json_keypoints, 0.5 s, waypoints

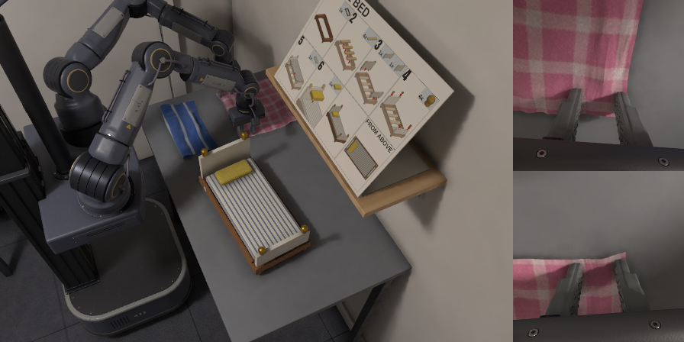R 554 -27 774, 0 0 -100, -100 -1 0, 32. L 556 183 774, 0 0 -100, -100 0 0, 32. Base. Camera 138 -1022 2019, 25 54 -81, 91 -40 1
{"right": {"points": [553.4, -26.5, 893.6, 579.8, -26.3, 773.6, 527.5, -26.8, 773.6]}, "left": {"points": [556.4, 183.6, 893.6, 530.2, 183.1, 773.6, 582.6, 183.3, 773.6]}, "base": [0.0, 0.0, 0.000]}

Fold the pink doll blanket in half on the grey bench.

{"right": {"points": [553.2, -26.2, 890.9, 576.4, -26.2, 771.0, 530.1, -26.5, 770.9]}, "left": {"points": [556.1, 183.8, 890.7, 532.7, 183.2, 770.8, 579.1, 183.4, 770.7]}, "base": [0.0, -0.1, 0.000]}
